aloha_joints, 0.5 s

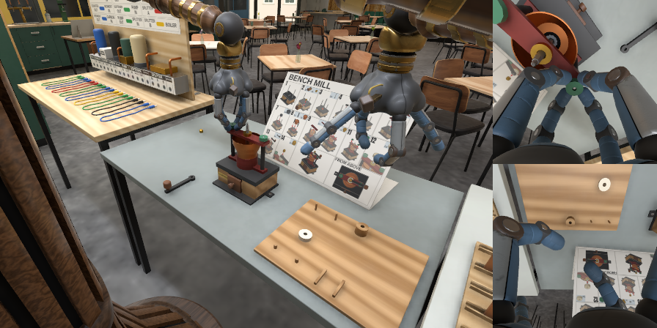R joints 80 76 -97 129 75 -93 5, 499 -370 1048, 0 0 -100, 71 71 0, 46, tips 0 -33 163, 146 0 158, 0 33 163, -146 0 158. L joints 36 86 -110 122 75 -76 92, 520 77 988, 1 0 -100, -100 -6 -1, 20, tips 0 19 179, 20 0 179, 0 -20 179, -20 0 178. Torso joints 454. Base. Camera -72 -517 1343, 64 57 -52, 67 -74 0
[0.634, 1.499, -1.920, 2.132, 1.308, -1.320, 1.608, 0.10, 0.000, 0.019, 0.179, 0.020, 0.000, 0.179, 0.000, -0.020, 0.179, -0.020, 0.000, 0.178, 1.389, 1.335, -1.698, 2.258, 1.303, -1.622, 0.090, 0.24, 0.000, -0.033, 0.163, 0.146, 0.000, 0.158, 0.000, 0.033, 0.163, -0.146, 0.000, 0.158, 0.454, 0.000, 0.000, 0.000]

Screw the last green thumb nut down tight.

[0.601, 1.593, -1.973, 2.131, 1.363, -1.220, 0.650, 0.03, 0.000, 0.010, 0.174, 0.007, 0.001, 0.172, 0.001, -0.007, 0.172, -0.007, 0.000, 0.172, 1.389, 1.337, -1.694, 2.259, 1.307, -1.623, 0.091, 0.24, 0.000, -0.033, 0.163, 0.146, 0.000, 0.158, 0.000, 0.033, 0.163, -0.145, 0.000, 0.158, 0.452, 0.000, 0.000, -0.001]
